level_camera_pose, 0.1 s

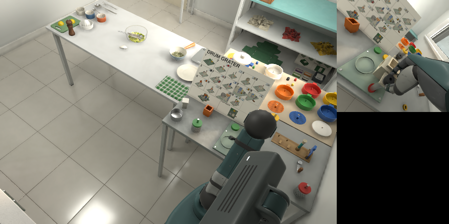R 501 1154 716, 0 100 0, 59 0 81, 14, tips 12 25 124, 18 64 125, 6 44 74. Base. Camera 2150, 6 78 63, 100 -7 0
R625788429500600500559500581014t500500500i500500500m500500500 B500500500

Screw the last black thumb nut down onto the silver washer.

R625788429500600500559500580000t506502499i498497499m500500499
